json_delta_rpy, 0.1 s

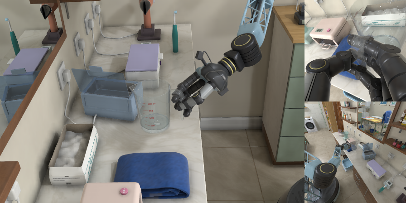R 719 135 198, 77 49 -41, 35 -86 -37, 0, tips 0 -6 173, 30 -5 174, 0 12 177, -30 -10 172. Camera 721 1110 872, 8 -83 -56, -100 -5 -6

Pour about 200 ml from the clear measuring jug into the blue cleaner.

{"arm": {"position": {"x": 0.9, "y": 19.8, "z": -2.9}, "rotation": {"roll": 0.2, "pitch": -0.3, "yaw": -0.6}}}
